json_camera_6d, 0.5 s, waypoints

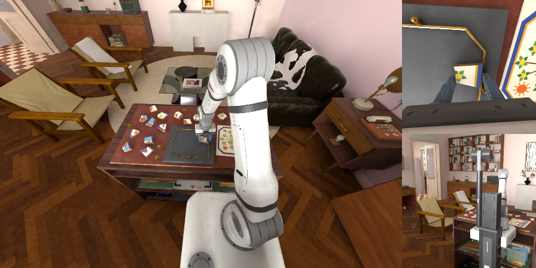R 23 34 819, -1 62 78, 100 -7 6, 52. Base. Head 3 52. Camera 1530, 0 -62 -78
{"arm": {"position": [0.023, 0.034, 0.819], "rotation": [-0.090, -0.779, 0.620, 0.996, -0.067, 0.061], "gripper": 0.052}, "base": [0.000, 0.000, 0.000], "head": [0.052, 0.900]}

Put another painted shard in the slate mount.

{"arm": {"position": [0.023, 0.025, 0.808], "rotation": [-0.090, -0.779, 0.621, 0.996, -0.066, 0.061], "gripper": 0.053}, "base": [0.000, 0.000, 0.000], "head": [0.052, 0.899]}
